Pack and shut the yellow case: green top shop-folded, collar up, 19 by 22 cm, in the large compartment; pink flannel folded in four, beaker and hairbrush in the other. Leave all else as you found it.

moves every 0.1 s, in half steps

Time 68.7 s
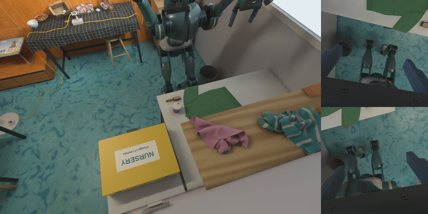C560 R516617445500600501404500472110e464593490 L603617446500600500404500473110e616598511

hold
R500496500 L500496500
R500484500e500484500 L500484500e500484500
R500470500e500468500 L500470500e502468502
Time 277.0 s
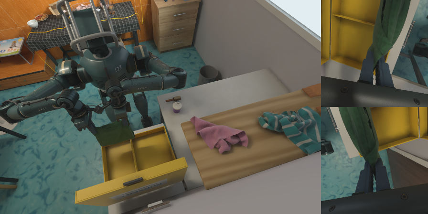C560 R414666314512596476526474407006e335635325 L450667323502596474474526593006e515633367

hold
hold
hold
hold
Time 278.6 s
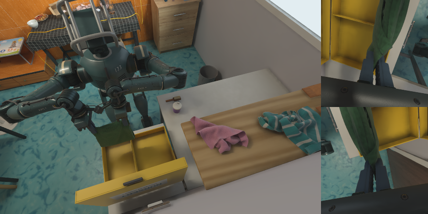C560 R414666314512596476526474407006e335635325 L450667323502596474474526593006e515633367

hold
hold
hold
hold
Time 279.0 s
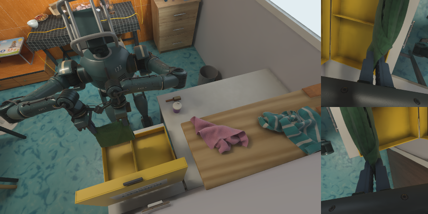C560 R414666314512596476526474407006e335635325 L450667323502596474474526593006e515633367

hold
hold
hold
hold
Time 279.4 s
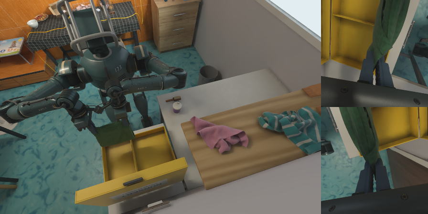C560 R414666314512596476526474407006e335635325 L450667323502596474474526593006e515633367

hold
hold
hold
hold
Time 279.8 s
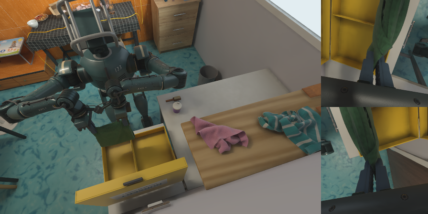C560 R414666314512596476526474407006e335635325 L450667323502596474474526593006e515633367

hold
hold
hold
hold
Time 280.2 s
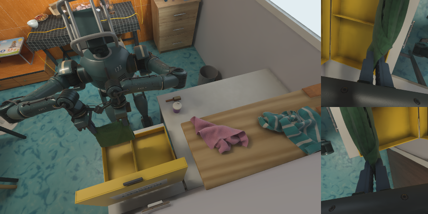C560 R414666314512596476526474407006e335635325 L450667323502596474474526593006e515633367

hold
hold
hold
hold
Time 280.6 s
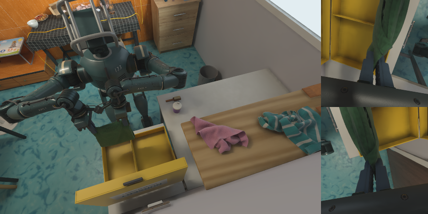C560 R414666314512596476526474407006e335635325 L450667323502596474474526593006e515633367

hold
hold
hold
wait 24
R530504487497500496500 L529504490497500496500
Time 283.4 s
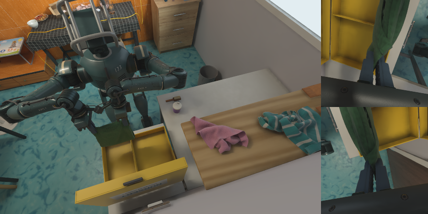C560 R414666314512596476526473407006e335635325 L450667323502596473474526593006e515633367

R559508475495500495500 L559508477495500493500
R571512471495498493500 L571512473495500493500
R567512472493498493500 L567512472493500493500
R560512471493500491500 L563512473493498493500
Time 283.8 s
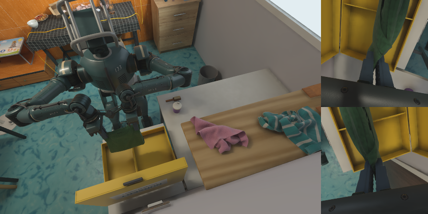C560 R429669308517594472525468409006e346635322 L465670317508595469475532591006e522637371

R560514471493500491500 L561514473495498493500
R558516471493498493500 L558516471495500493500
R556518471493498493500 L556518471493500493500
R554518470493500491500e536508495 L554518472491500493500
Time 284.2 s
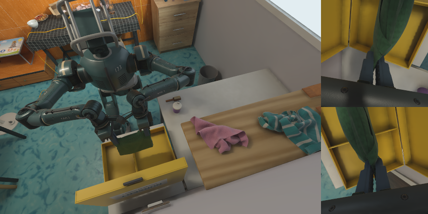C560 R442672301523592468523463410006e355638320 L478674310513593465477537590006e528640375

R554518468491502493500e536504497 L552520470491500493500
R552522468491502493500 L552520470491500493500
R550524470491500493500 L552524470491502493500
R548526471489500494500 L550526470491502493500
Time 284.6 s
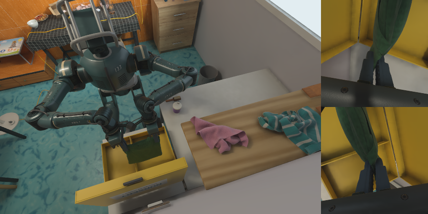C560 R454677294527588462521456413006e364640319 L490679303517589459480544587006e532644379

R546528469489500494500 L546528469491500493500
R540532470491500493500 L540532470491500493500e510512511
R534538469491502493500 L536536470491502493500
R530546469489502496500 L530544469489502496500
